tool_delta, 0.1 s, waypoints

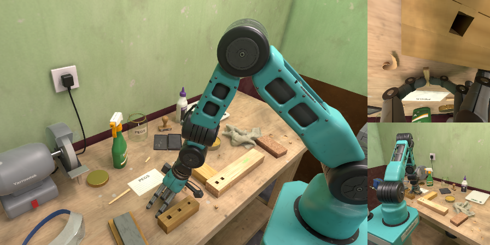R -14 649 568, -32 94 12, -47 -4 -88, 4, tips 0 -12 107, 19 86 109, 0 7 109, -19 75 117. Camera 1466, 4 54 84, 100 -7 0

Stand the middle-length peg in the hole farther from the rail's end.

R497499489501500500496t500503499i500495504m500496497r500495503
